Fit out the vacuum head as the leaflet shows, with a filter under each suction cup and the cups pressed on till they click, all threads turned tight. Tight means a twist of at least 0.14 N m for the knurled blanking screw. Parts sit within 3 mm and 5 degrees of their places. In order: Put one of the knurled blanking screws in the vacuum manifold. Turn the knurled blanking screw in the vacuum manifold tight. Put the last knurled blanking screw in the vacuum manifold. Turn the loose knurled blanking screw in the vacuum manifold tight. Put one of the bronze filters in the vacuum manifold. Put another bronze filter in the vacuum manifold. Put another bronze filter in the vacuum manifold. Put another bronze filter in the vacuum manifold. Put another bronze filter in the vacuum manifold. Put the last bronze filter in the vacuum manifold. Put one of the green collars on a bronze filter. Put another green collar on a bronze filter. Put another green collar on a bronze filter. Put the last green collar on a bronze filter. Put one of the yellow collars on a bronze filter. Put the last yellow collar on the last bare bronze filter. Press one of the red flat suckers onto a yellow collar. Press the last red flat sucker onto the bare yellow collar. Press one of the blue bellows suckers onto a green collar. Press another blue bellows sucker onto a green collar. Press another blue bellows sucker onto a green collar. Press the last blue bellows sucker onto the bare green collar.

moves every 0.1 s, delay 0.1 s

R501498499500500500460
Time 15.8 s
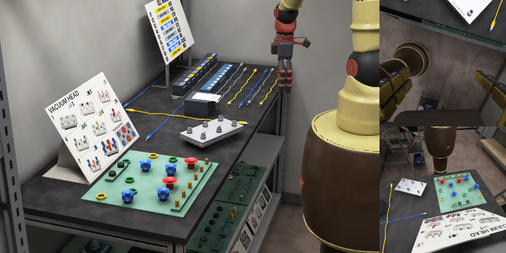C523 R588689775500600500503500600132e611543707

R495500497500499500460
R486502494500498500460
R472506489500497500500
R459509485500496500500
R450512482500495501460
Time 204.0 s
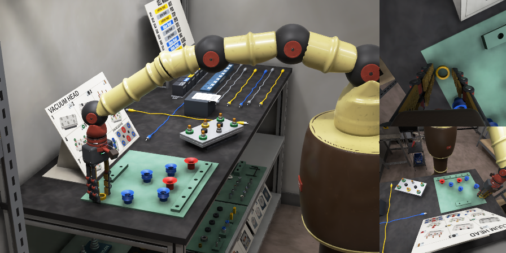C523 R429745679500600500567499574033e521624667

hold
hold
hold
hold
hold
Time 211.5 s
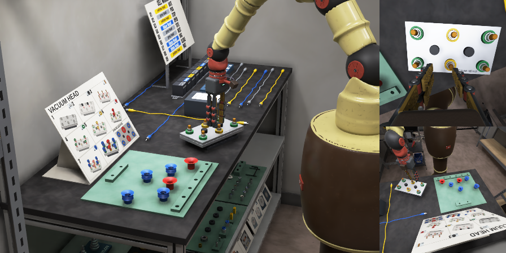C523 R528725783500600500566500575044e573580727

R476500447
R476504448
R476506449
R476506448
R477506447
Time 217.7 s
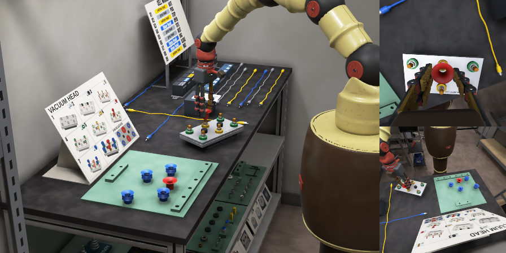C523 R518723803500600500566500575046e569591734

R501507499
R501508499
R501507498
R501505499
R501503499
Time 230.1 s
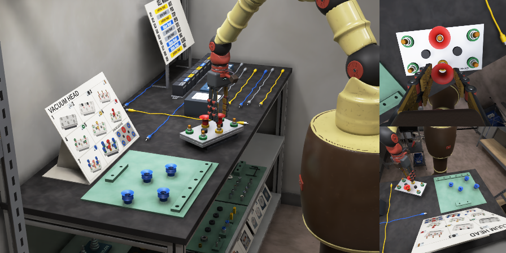C523 R531722789500600500577500564047e575579728

R502504497
R502508497
R502509499
R502508499
R501507499
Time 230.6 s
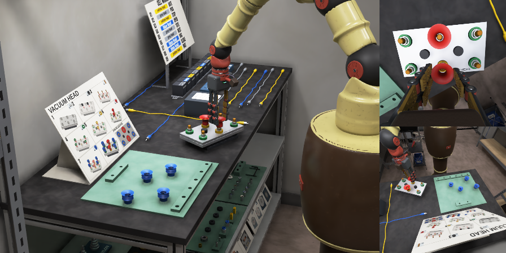C523 R531726789500600499577500564047e575581729

R501506499
R501506499
hold
R501499499
hold
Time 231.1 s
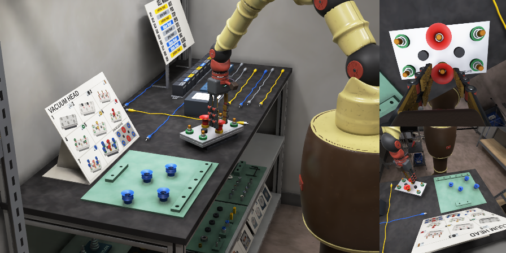C523 R531729789500600500577500564046e574583730

hold
R501502498
R501506498
R501508498
R501511498
hold
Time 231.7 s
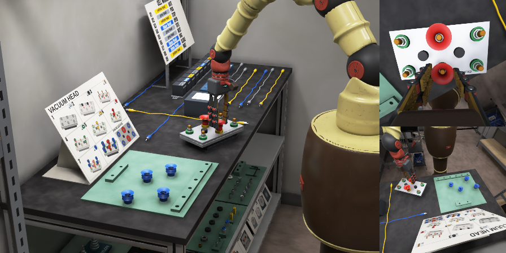C523 R531729789500600500576500564047e574584731

hold
R502507498
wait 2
R502504498
R502501498
R502499498
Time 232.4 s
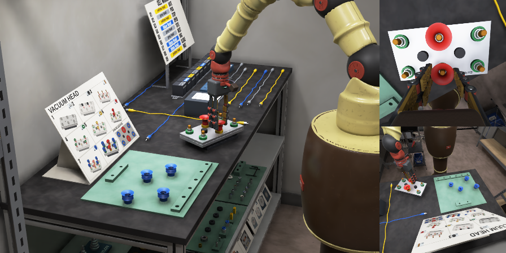C523 R531730789500600500577500564046e574585731

R501497498
R501495498
R501494498
hold
hold
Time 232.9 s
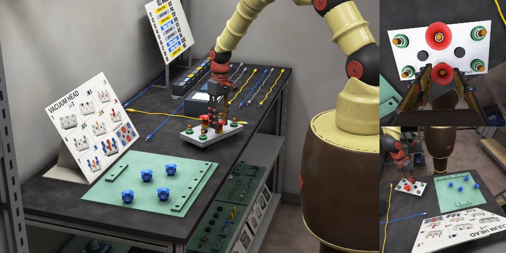C523 R531730789500600500577500564046e574584730

R501496499500500500513
R501498499
hold
hold
hold
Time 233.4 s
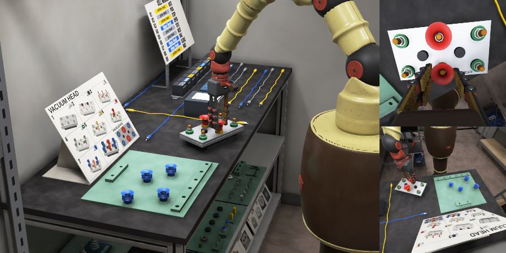C523 R531730789500600500577500564051e574584730

hold
hold
hold
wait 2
R501489498
R500481497
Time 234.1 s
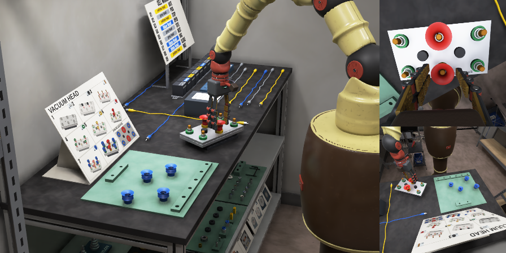C523 R531729789500600499577500564059e574583730

R495474492
R489476483500500500495
R478482471
R470490461500501500500
R466498455
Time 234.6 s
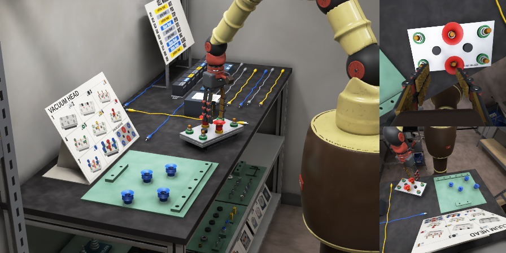C523 R523720779500600500577500564059e571576722

R465501455
R466504456
R466503457
R467503456499501500500
R467503455
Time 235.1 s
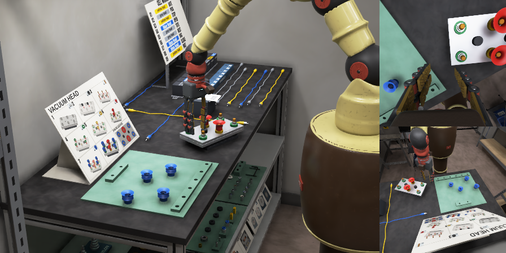C523 R505722757501600500577499563054e560576710

R466504455500501501500
R466504455
R466504455
R466504456
R467504456499501500500
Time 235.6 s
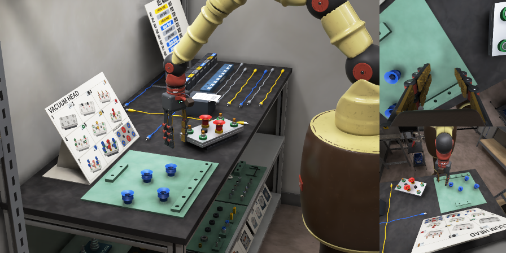C523 R487725734501600501578499562054e550579698

R466503456
R466504455
R467506456500501501500
R471509460
R476510468
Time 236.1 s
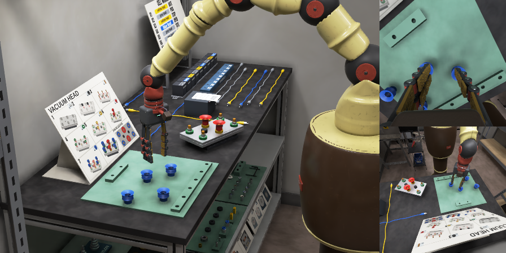C523 R469729712502600501579498561054e540586686

R485510480
R493510490
R499506496
hold
hold
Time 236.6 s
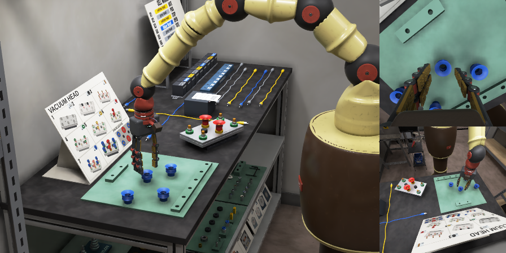C523 R465734707501600500579499561054e537590683

R501498500
hold
R501501500
R501506500
R501511501
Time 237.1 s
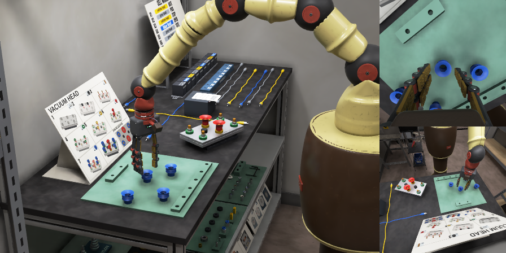C523 R465735707501600500579499561054e536591684

R501512500
R501509500500500501460
R501506499500500501460
R501503499500500500460
hold
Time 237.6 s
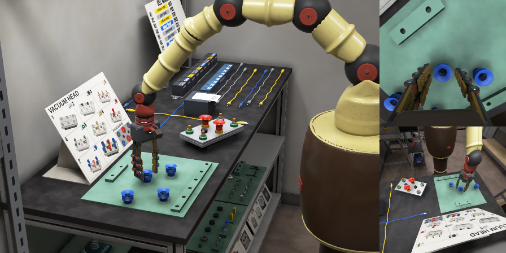C523 R465740707501600500579500561054e535595684

hold
R502498499500500500460
R502498499500500501460
R502499499500500501490
R501499499500500500490
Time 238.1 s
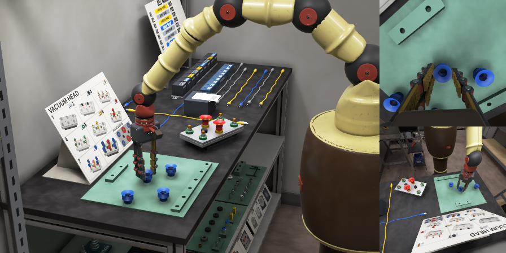C523 R465740707500600500579500561039e535595684

R501499499500500500490
hold
hold
R501499500500500500500
hold
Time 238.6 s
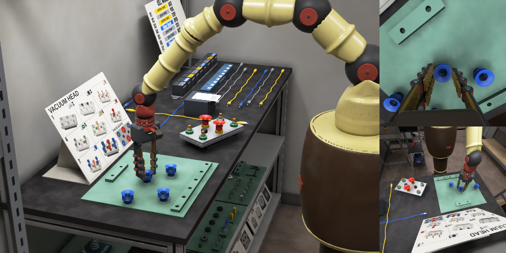C523 R465740707500600500579500561038e535595684

hold
hold
R501489499
R502478501
R506464508
R513458517
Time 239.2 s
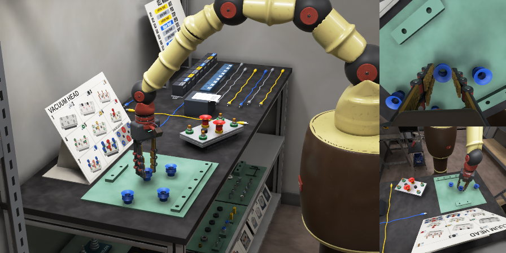C523 R465735708500600500579500561038e537589685

R520462529
R526472539
R529484546
R530490548
R531494548
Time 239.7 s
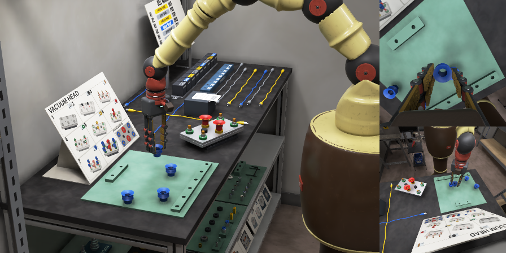C523 R475721723500600500579501561038e545580692

R531495547
R531494547
R531494547
R532495548
R532495548
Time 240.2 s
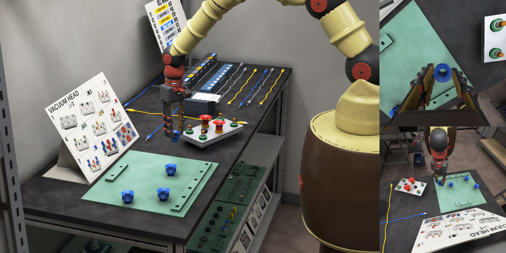C523 R492719750500600499579501561038e556578708

R531495548
R530494547
R531495547
R531495547
R532495546
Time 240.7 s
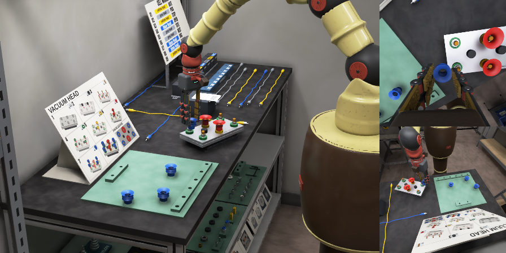C523 R507718775500600499579501561038e565579721

R531495547
R531494547
R531495547
R531495547
R530497546
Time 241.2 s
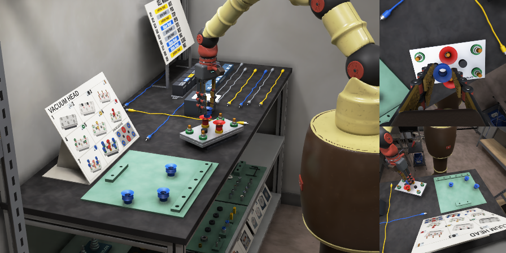C523 R521716798500600499579501561038e572583731

R528501541
R523503535
R515508522
R508509510
R503508501
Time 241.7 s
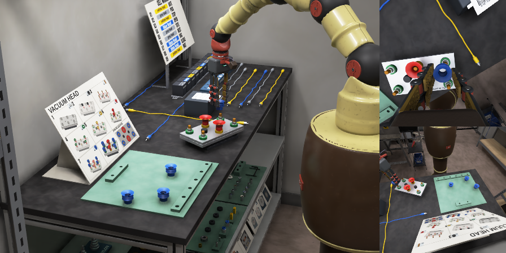C523 R533718818500600499579501561038e578591741

R501504499
hold
R501500499
R501499499
hold
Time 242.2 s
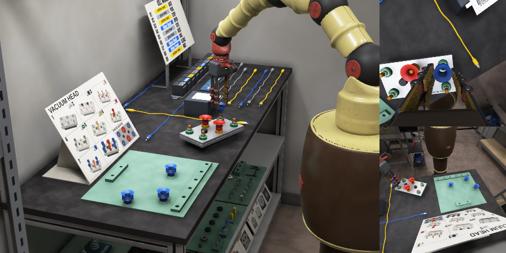C523 R534721818500600500579500561038e578593742

hold
hold
R502501498
R503504498
R503507498
R502507499
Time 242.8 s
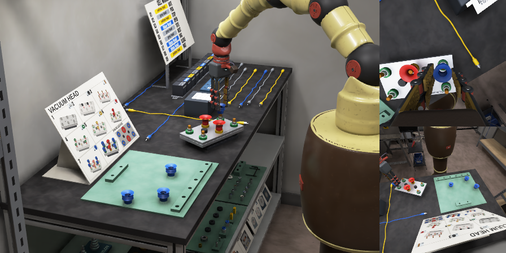C523 R534723818500600499579500561038e578595742

R501507499
R501506499
R501505498
R501504498
hold
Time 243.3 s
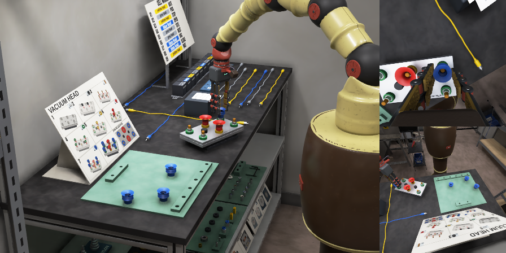C523 R534727818500600499579500561038e578597743

hold
hold
R501502499
R501506499
R502508498
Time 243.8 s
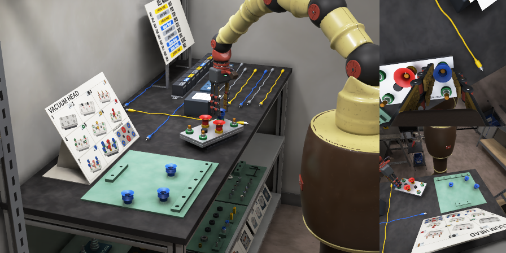C523 R534728818500600500579500561038e577598743

R502510498
R502511498
hold
hold
hold
